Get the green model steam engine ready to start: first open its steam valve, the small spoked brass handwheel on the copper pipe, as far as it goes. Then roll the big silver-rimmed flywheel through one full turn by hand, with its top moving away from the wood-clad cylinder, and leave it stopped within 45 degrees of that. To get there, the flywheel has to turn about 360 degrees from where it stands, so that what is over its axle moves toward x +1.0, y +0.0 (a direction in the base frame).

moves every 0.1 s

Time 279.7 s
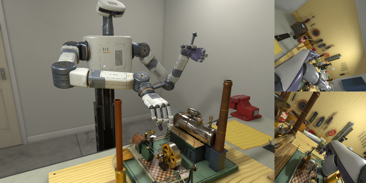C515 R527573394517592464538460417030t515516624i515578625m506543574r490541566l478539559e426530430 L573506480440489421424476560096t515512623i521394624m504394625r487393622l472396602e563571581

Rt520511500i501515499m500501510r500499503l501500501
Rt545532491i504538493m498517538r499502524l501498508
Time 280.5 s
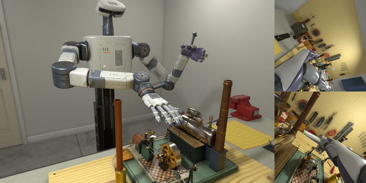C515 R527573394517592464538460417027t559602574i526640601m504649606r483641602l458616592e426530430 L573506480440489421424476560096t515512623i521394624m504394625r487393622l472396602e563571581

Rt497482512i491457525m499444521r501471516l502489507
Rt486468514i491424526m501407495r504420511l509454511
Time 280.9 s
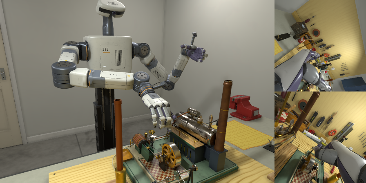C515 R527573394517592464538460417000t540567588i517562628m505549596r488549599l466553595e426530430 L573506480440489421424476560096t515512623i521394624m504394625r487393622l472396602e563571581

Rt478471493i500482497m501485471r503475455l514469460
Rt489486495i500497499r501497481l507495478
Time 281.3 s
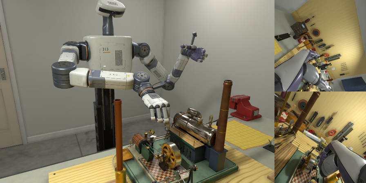C515 R527573394517592464538460417000t523546581i517552626m506543577r490540567l478538562e426530430 L573506480440489421424476560096t515512623i521394624m504394625r487393622l472396602e563571581

R498516505502500502500i500496499e501503501
R497528509i500497499e502509503
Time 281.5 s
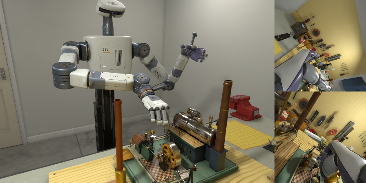C515 R526577395516592465538462416000t522544581i517550625m506544575r490540567l478539560e426531430 L573506480440489421424476560096t515512623i521394624m504394625r487393622l472396602e563571581

R497533507500500501500e501515505
R499530503497500499500e501517506
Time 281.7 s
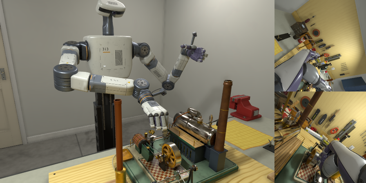C515 R526584397516592464538461416000t521544581i517548625m506544575r490540567l478539560e426534431 L573506480440489421424476560096t515512623i521394624m504394625r487393622l472396602e562571581

R502522495
R505510490500500500500i500499500
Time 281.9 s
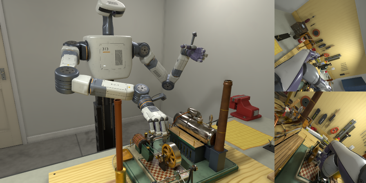C515 R526587395516591463538459417000t521544581i517548624m506544575r490540567l478539560e426536432 L573506480440489421424476560096t515512623i521394624m504394625r487393622l472396602e562571582

R506498487503500501500
R507490486505500502500i500499500
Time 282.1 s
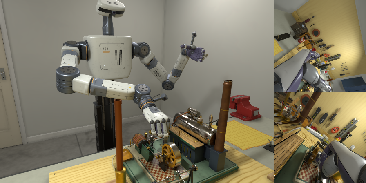C515 R527586393515592465538462416000t521544581i518542622m506544575r490540567l478539560e428536433 L573506480440489421424476560096t515512623i521394624m504394625r487393622l472396602e562571582

R509488483506500502500i499505502
R511491480506500503500
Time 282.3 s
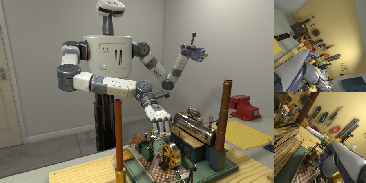C515 R529583390514594469539466414000t521543581i518541622m506544575r490540567l478539560e429534432 L573506481440489421424476560096t515512623i521394624m504394625r487393622l472396602e562571582

R512496477507500503500
R512502476507500503500i499508503
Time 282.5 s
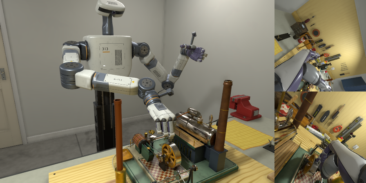C515 R531582386512596473540470413000t521543581i518545623m506544575r490540567l478539560e433532433 L573506481440489421424476560096t515512623i521394624m504394625r487393622l472396602e562571582

R511508478507500503500i499508503e521493505
R509511480506500504500i499506502
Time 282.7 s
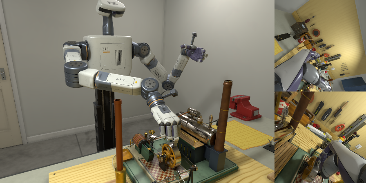C515 R533583382510597478540475412000t521544581i517551626m506544575r490540567l478539560e437530434 L573506480440489421424476560096t515512623i521394624m504394625r487393622l472396602e562571582

R507512484506500503500
R505509488505500502500
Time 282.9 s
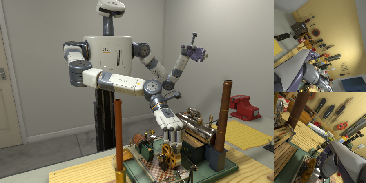C515 R535585379508598481541480411000t521544581i516554626m506544575r490540567l478539560e441530435 L573506480440489421424476560096t515512623i521394624m504394625r487393622l472396602e563571582

R505499490
R503488495499500500500
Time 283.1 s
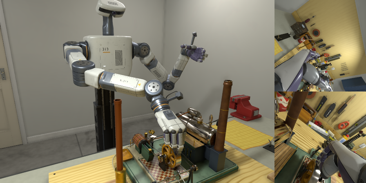C515 R536585377508598483541481411000t521544581i516553626m506544575r490540567l478539560e444530437 L573506480440489421424476560096t515512623i521394624m504394625r487393622l472396602e563571581

R496478510495500498500i501496499
R486478526492500496500i501495499
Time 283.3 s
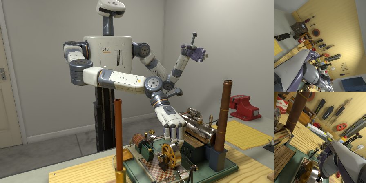C515 R535580380509597479540477412000t521544581i517551626m506544574r490540567l478539560e442528435 L574506480440489421424476560096t515512623i521394624m504394625r487393622l472396602e563571581

R478489541490500495500
R476505546489500495500e464512491
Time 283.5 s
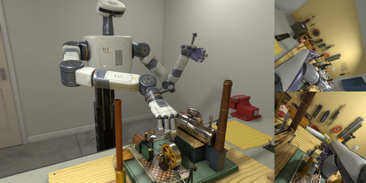C515 R530579388513595472539469414000t521544581i517548625m506544574r490540567l478539560e433529432 L573506480440489421424476561096t515512623i521394624m504394625r487393622l472396602e563571581

R481521538490500496500e476515497
R489528525492500497500
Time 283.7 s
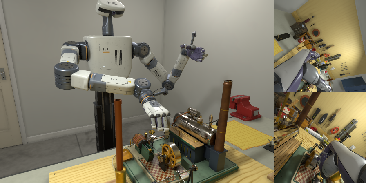C515 R526583395516592465538462416000t521544581i517548625m506544574r490540567l478539560e428532431 L573506480440489421424476560096t515512623i521394624m504394625r487393622l472396602e562571581

R498525507
R503514495
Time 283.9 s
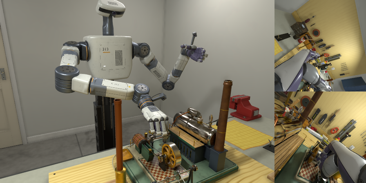C515 R527587395516591463538459417000t521544581i518547624m506544574r490540567l478539560e427535432 L573506480440489421424476560096t515512623i521394624m504394625r487393622l472396602e563571581

R506500488502500501500
R506491487505500502500i500501500
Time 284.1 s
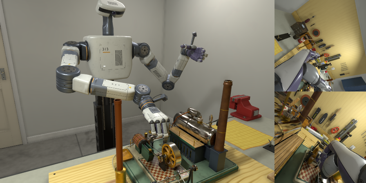C515 R527586394516592464538461416000t521544581i518542622m506544574r490540567l478539560e428535432 L573506480440489421424476560096t515512623i521394624m504394625r487393622l472396602e563571581

R509488483506500502500
R510491480507500503500i499505502
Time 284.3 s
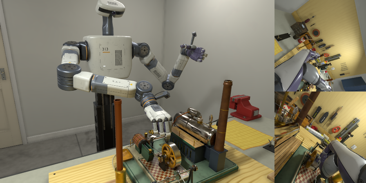C515 R529584390514594468539465415000t521544581i519540621m506544574r490540567l478539560e429533432 L573506480440489421424476560096t515512623i521394624m504394625r487393622l472396602e563571581

R512495478507500503500i498507503
R512500477507500503500i498509504
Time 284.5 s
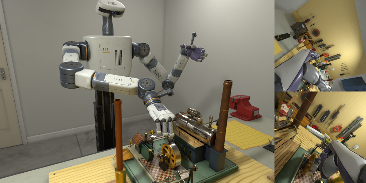C515 R531582386512596473540470413000t521544581i518541622m506544574r490540567l478539560e432531432 L573506481440489421424476560096t515512623i521394624m504394625r487393622l472396602e563571581

R511507478507500503500i498510504
R509512480506500504500i498507502
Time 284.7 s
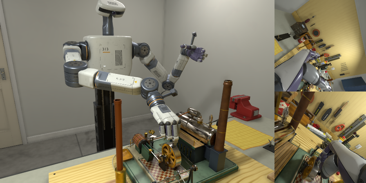C515 R533583382510597478540475412000t521544581i517550625m506544574r490540567l478539560e436530433 L573506480440489421424476560096t515512623i521394624m504394625r487393622l472396602e562571581

R507513483506500503500i499504501
R505510487505500502500i499500500e519496507
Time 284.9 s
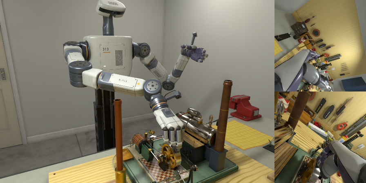C515 R535585379508598482541480411000t521544581i516553626m506544574r490540567l478539560e441530435 L574506480440489421424476560096t515512623i521394624m504394625r487393622l472396602e563571581

R505500489i499500500e515494506
R503489493499500500500i500498499
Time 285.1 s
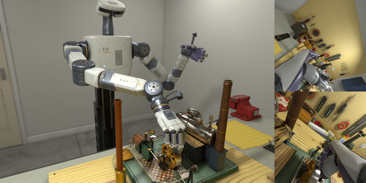C515 R536585377508598483541481411000t521544581i516552626m506544574r490540567l478539560e444529436 L573506480440489421424476560096t515512623i521394624m504394625r487393622l472396602e562571581

R496480509495500498500i500497499
R487478526492500497500i501496499
